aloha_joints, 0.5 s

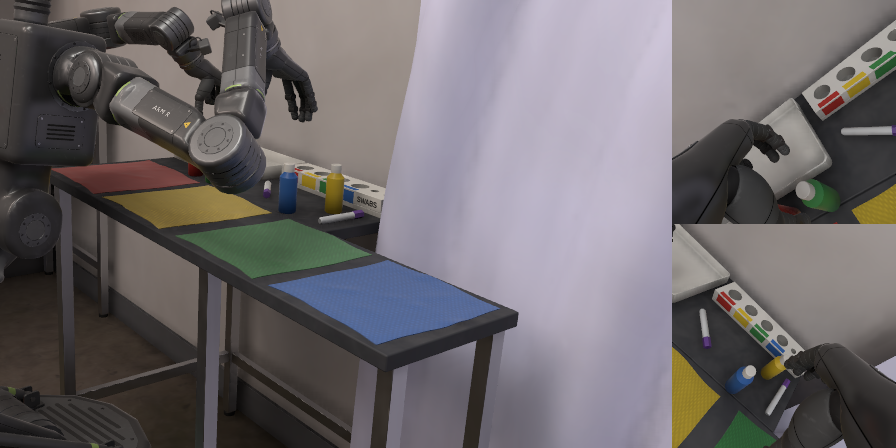R joints -4 75 59 135 89 -103 32, 320 -390 208, 0 0 -100, 100 0 0, 96, tips 15 -12 123, 21 106 124, 4 106 125, -13 107 122, -28 104 102. L joints 108 7 -84 107 64 -94 89, 439 -90 148, 0 0 -100, -99 17 0, 66, tips 15 -6 124, 24 -87 125, 6 -87 125, -10 -40 66, -22 -39 60. Torso joints 192. Base. Camera -780 -1423 445, 75 60 -28, 64 -77 7
[1.885, 0.124, -1.469, 1.874, 1.111, -1.640, 1.551, 0.68, 0.015, -0.006, 0.124, 0.024, -0.087, 0.125, 0.006, -0.087, 0.125, -0.010, -0.040, 0.066, -0.022, -0.039, 0.060, -0.066, 1.309, 1.028, 2.354, 1.554, -1.797, 0.567, 1.00, 0.015, -0.012, 0.123, 0.021, 0.106, 0.124, 0.004, 0.106, 0.125, -0.013, 0.107, 0.122, -0.028, 0.104, 0.102, 0.192, 0.000, 0.000, 0.000]

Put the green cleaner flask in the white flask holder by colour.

[1.848, 0.133, -1.497, 1.888, 1.074, -1.620, 1.565, 0.69, 0.015, -0.007, 0.124, 0.024, -0.087, 0.125, 0.006, -0.087, 0.125, -0.010, -0.041, 0.066, -0.021, -0.038, 0.060, -0.066, 1.309, 1.028, 2.354, 1.555, -1.797, 0.568, 1.00, 0.015, -0.012, 0.123, 0.021, 0.106, 0.124, 0.004, 0.106, 0.125, -0.013, 0.107, 0.122, -0.028, 0.104, 0.102, 0.192, 0.000, 0.000, 0.000]
